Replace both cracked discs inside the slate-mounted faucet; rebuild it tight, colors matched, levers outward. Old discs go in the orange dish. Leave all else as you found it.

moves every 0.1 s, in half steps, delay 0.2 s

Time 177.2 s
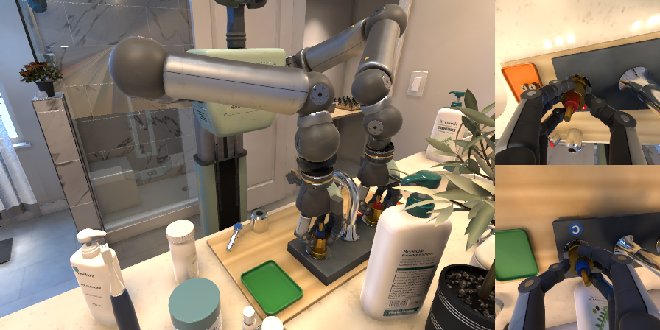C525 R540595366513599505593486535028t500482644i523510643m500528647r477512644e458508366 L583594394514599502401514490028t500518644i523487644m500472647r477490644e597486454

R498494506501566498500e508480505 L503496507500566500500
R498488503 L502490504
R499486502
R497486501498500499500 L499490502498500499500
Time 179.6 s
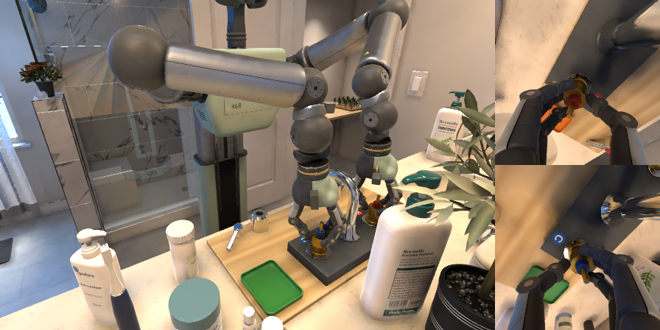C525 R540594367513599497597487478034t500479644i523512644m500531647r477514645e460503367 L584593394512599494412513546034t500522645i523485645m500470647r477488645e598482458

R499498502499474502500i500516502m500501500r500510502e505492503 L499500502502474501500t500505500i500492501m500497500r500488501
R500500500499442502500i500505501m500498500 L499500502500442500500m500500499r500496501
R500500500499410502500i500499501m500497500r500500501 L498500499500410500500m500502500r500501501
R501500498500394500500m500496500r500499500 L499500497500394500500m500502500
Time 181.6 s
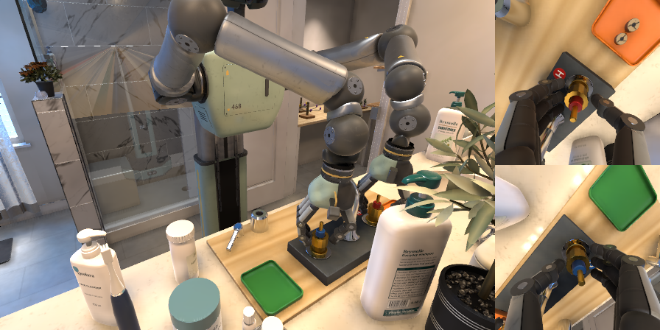C525 R541595367490600500400490498040t500471644i523528647m500528647r477528646e482487379 L586594394491600502597510476041t500530645i523472646m500471647r477472647e611500461

R496500502499390497500 L496498502499390497500e510502514
R496500502501392498500e484498495 L498498503501392498500
R496498502500394500500 L496498502500392500500e504502505
R496500502500394500500 L496500502499392497500
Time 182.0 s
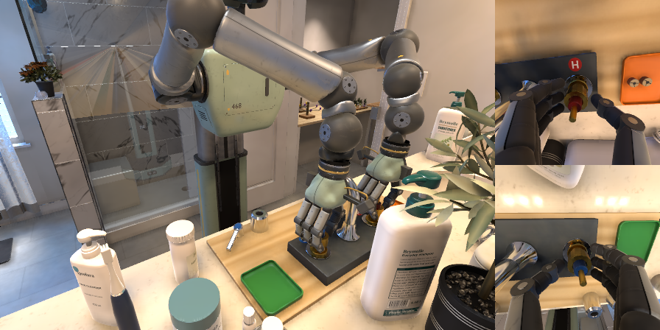C525 R541595368494600493434491425040t500471644i523528647m500528647r477528646e479486379 L586594394493600495583509555041t500530645i523472646m500471647r477472647e614502465

R496498502500398500500 L498498503501398498500e494500491
R496498502500438500500 L496500502500438500500
R497498501 L497498501
hold
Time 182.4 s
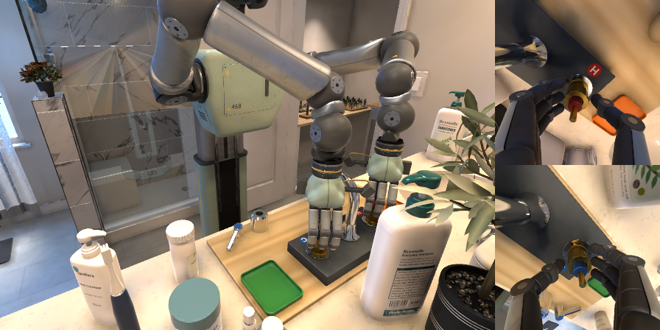C525 R541595368500600491502491400040t500471644i523528647m500529647r477528646e477482380 L586594394498600492524508597041t500530645i523472646m500471647r477472647e614501465

R499498502500500500500 L499498502500500500500
hold
Rt500501501i500498500m500498500r500499500 Lt500499500i500501500m500502500r500502500
Rt500504501i500494500m500495500r500495500 Lt500495500i500504500m500505500r500505500
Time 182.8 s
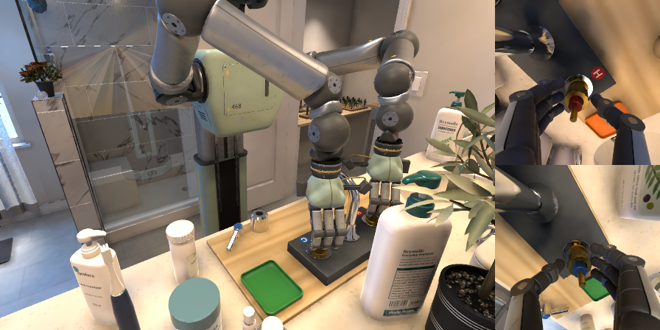C525 R541595368500600492506492401040t500471644i523528647m500528647r477528646e477482380 L586594394499600492520508598041t500530645i523472646m500471647r477472647e614501465

R497498501501502498500m500495500 Lt500492500r500505500
Rt500505500i500494500m500499500r500495500 L499498502500502500500t500496500i500504500m500505500r500505500
R498500503500504500500t500506500i500495500r500495501 L499498502500504500500t500496500i500504500m500499500r500505500
R498498503500512500500t500501499i500499499m500498499r500501500 L499498502500512500500t500501500i500504500m500499500
R499498502500526500500t500509497i500496499m500493499r500497499 L499498502500526500500i500504501
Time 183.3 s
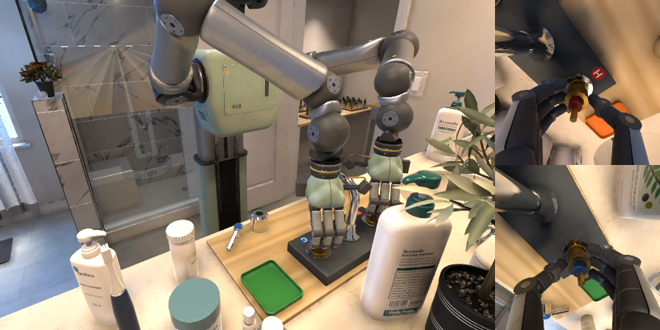C525 R541595367501600492505492400034t500475645i523522647m500527647r477523646e477482380 L585594394499600492521508597033t500526645i523476646m500475647r477478647e614501465

R500498500500558500500t500517493i500492497m500487497r500493497 L499498502500558500500t500490497i500503499m500507498r500504498e493488496
R502500501500590500500t500521492i500490497m500486496r500490497 L500500500500590500500t500479493i500508498m500513497r500509497
R502498501500606500500t500517494i500494498r500494498 L503498499500606500500t500473489i500511496m500516496r500513496e487480491
R501498498500608500500t500518493i500495499m500483496r500495499 L501498498499608502500t500478491i500508497r500509497
